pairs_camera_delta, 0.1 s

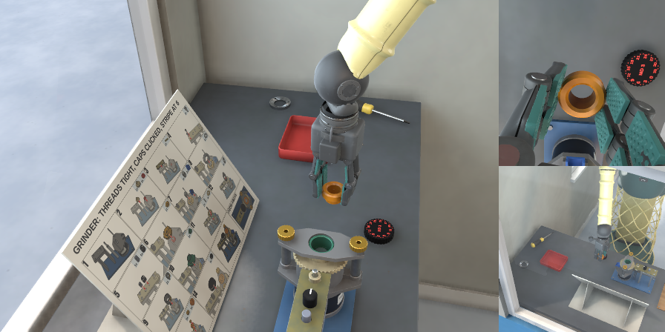R 159 38 966, 5 78 63, 90 24 -38, 42. Base. Camera 760, -5 -78 -63

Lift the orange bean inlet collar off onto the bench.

position x=+8 y=+19 z=+44 rotation rx=+0.1 ry=+2.4 rz=+1.9 grip=-9 | base forward=+0 left=+0 turn_left=+0.0
